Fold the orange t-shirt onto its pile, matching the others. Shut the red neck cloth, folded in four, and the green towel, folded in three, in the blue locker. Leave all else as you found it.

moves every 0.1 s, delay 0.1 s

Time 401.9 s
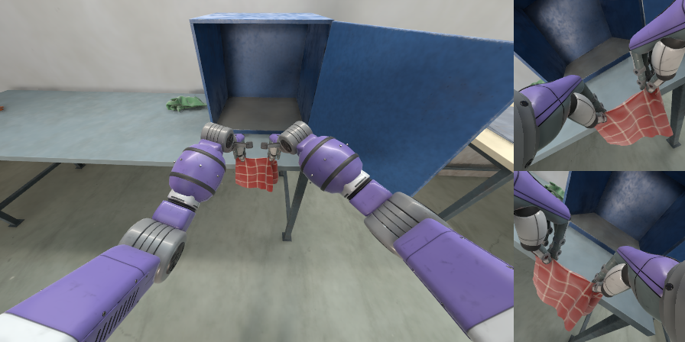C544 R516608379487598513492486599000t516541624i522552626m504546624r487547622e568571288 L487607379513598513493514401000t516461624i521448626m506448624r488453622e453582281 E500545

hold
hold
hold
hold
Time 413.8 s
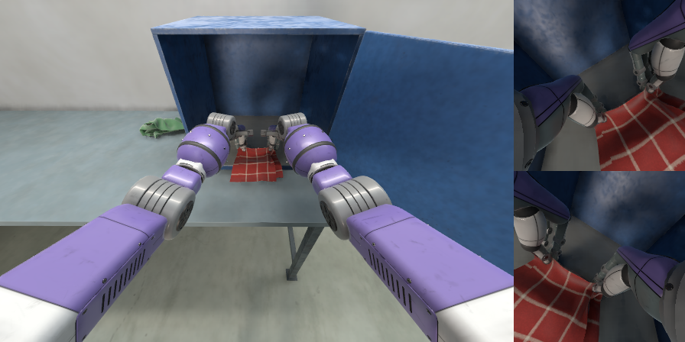C544 R516608396487598513493486599000t516541624i522552626m504546624r487547622e545565294 L487608395513598513493514401000t516461624i521448626m506448624r488453622e459565293 E500545

hold
hold
hold
hold
hold
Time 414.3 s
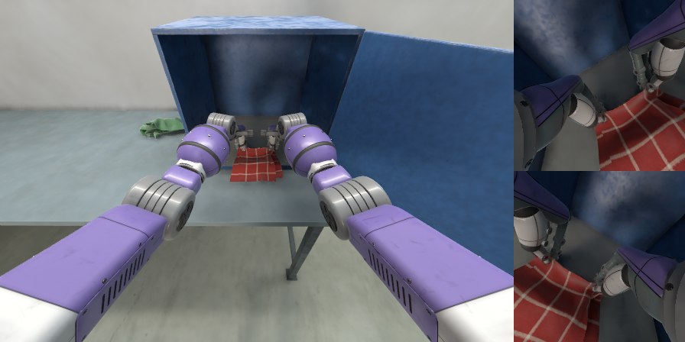C544 R516608396487598513493486599000t516541624i522552626m504546624r487547622e545565293 L487608395513598513494514401000t516461624i521448626m506448624r488453622e459565293 E500545

hold
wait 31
B502500500
B511500500
B523500500
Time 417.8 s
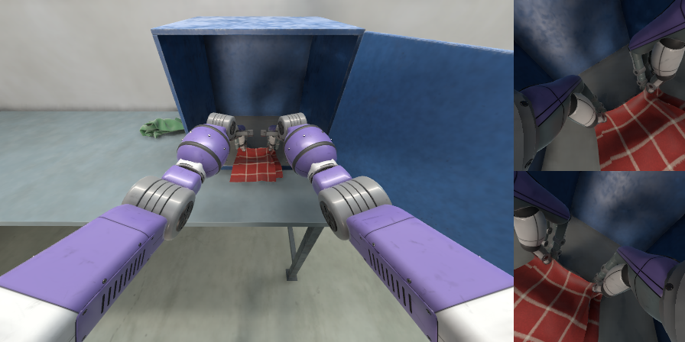C544 R516608396487598513493486599000t516541624i522552626m504546624r487547622e545565293 L487608396513598514494514401000t516461624i521448626m506448624r488453622e459565293 E500545

B536500500
B547500500
B555499500
B560499501
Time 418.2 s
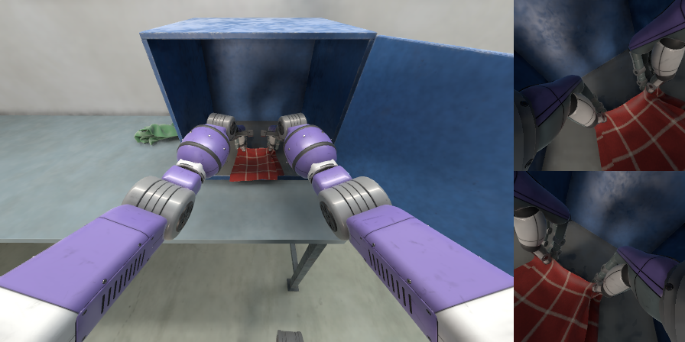C544 R516608396487598513493486599000t516541624i522552626m504546624r487547622e545565291 L487608395513598514494514401000t516461624i521448626m506448624r488453622e459565290 E500545

Ri495470483 B563500501
B563500500
B562500500
B558500500
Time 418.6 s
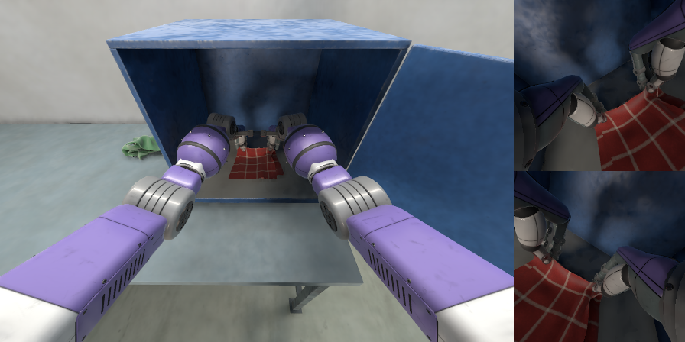C544 R516608395487598513493486599000t516541624i522552626m504546624r487547622e545565290 L487608395513598513494514401000t516461624i521448626m506448624r488453622e459565289 E500545

B550499500
B542499500
B531500500
B520500500
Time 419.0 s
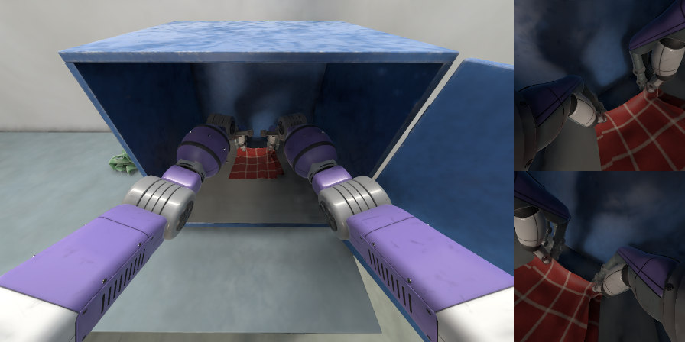C545 R516608395487598513493486599000t516541624i522552626m504546624r487547622e545565291 L487608395513598513494514401000t516461624i521448626m506448624r488453622e459564291 E500545

B508500500
hold
hold
B501500500
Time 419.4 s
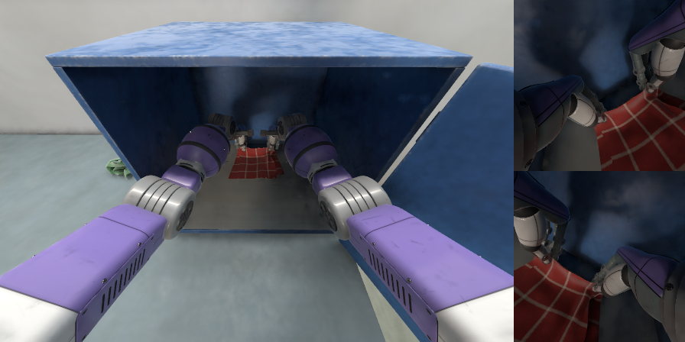C544 R516608396487598513493486599000t516541624i522552626m504546624r487547622e545565294 L487608395513598513493514401000t516461624i521448626m506448624r488453622e459565293 E500545

hold
hold
hold
hold
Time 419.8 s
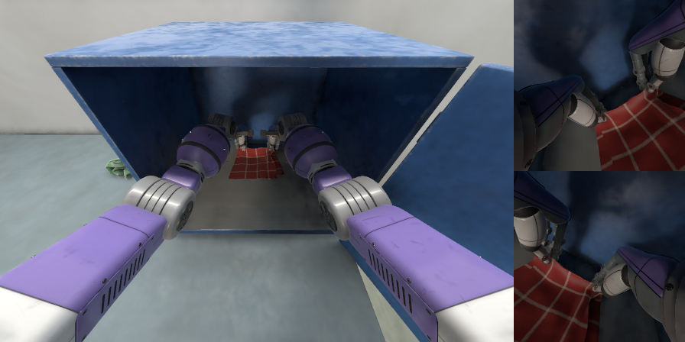C545 R516608395487598513493486599000t516541624i522552626m504546624r487547622e545565293 L487608395513598513494514401000t516461624i521448626m506448624r488453622e459565293 E500545

hold
hold
hold
hold
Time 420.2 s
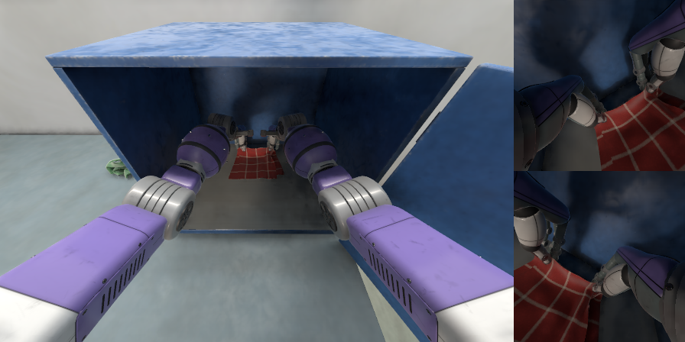C544 R516608395487598513493486599000t516541624i522552626m504546624r487547622e545565293 L487608395513598513494514401000t516461624i521448626m506448624r488453622e459565293 E500545

hold
hold
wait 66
R500501500 L500501500
R500506501499500500500 L500506501499500500500
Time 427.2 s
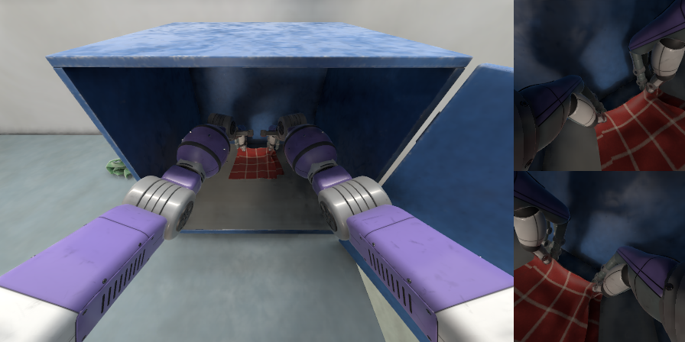C544 R516608396487598513493486599000t516541624i522552626m504546624r487547622e545565293 L487608395513598513494514401000t516461624i521448626m506448624r488453622e459565293 E500545

R500510502498500500500 L500511502498500500500e501490505
R500508501 L500508501e500492504
Le499498501
hold
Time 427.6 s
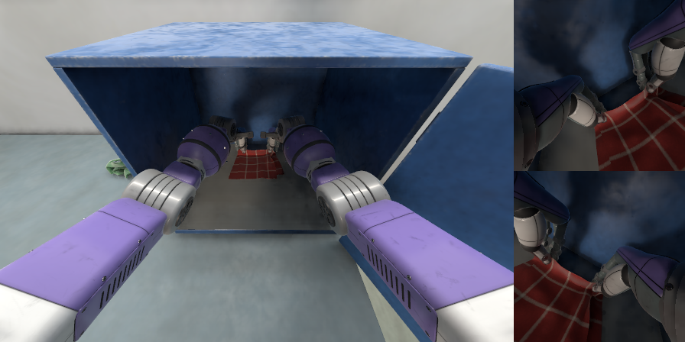C544 R516611396487598511493488599000t516541624i522552626m504546624r487547622e544563294 L487611396513598512494513401000t516461624i521448626m506448624r488453622e459562294 E500545

L500501500
hold
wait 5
R500502503500499500500i495470484 L501502503500500501500t505458475
R500504506t503532482i497479489m501497496r500505500 L500504505t503468483i498520490m499505496r499495500
